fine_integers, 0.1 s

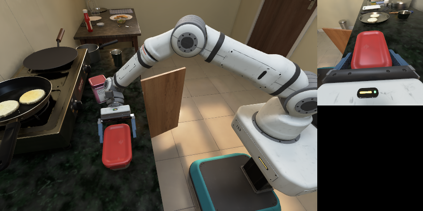R 662 -68 413, -2 91 -41, 100 2 0, 110. Camera 579 295 910, -14 -71 -69, -98 18 1
66228,-6822,41261,-14969,-15233,-9707,11000

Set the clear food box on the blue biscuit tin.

66222,-6844,41265,-14969,-15234,-9714,7000
